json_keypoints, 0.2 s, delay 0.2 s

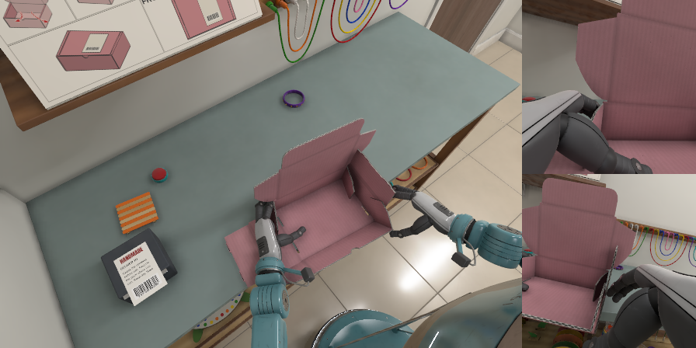R 345 -140 852, 45 45 -77, 89 -32 34, 72, tips 15 4 125, 20 91 125, 5 90 125. L 503 59 821, 29 -80 -52, -92 -9 -38, 92, tips 33 5 124, 21 -101 125, 4 -101 125. Base. Camera 278 277 1547, 43 -29 -86, -58 -81 -2
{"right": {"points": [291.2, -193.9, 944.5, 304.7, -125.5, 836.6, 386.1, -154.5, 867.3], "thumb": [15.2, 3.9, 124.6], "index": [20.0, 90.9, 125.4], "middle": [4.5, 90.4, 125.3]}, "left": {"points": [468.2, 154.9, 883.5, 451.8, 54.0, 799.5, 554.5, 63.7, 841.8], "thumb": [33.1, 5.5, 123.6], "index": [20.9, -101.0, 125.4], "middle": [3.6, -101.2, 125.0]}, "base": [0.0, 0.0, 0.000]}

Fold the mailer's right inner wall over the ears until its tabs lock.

{"right": {"points": [273.2, -176.2, 944.6, 318.3, -110.9, 843.5, 386.8, -149.6, 890.8], "thumb": [15.3, 3.9, 124.5], "index": [21.5, 90.4, 125.5], "middle": [4.6, 90.3, 125.3]}, "left": {"points": [464.1, 150.1, 868.1, 458.3, 54.4, 781.2, 545.7, 60.7, 822.2], "thumb": [-4.8, -1.0, 121.7], "index": [22.5, -93.6, 127.3], "middle": [3.6, -101.0, 125.0]}, "base": [0.1, 0.0, 0.000]}
